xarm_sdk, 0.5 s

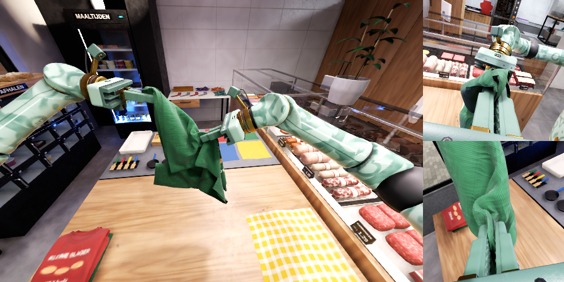R 468 87 1371, 5 87 -49, 100 -6 0, 7. L 449 224 1491, 13 -98 -17, -99 -13 3, 3. Base. Head 9 34. Camera 105 13 1609, 82 12 -57, 15 -99 0
right.set_servo_cartesian([467.9, 87.2, 1371.5, -179.8, -60.7, 86.4])
right.set_gripper_position(52)
left.set_servo_cartesian([448.9, 224.4, 1491.3, 170.4, -79.9, -72.8])
left.set_gripper_position(20)
base.move(0.0, 0.0, 0.0)
head.move(8.6, 34.4)

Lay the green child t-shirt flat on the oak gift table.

right.set_servo_cartesian([467.2, 91.3, 1362.4, -179.7, -60.1, 85.5])
right.set_gripper_position(56)
left.set_servo_cartesian([449.7, 224.6, 1500.7, 171.3, -79.6, -72.7])
left.set_gripper_position(0)
base.move(0.0, -0.1, 0.0)
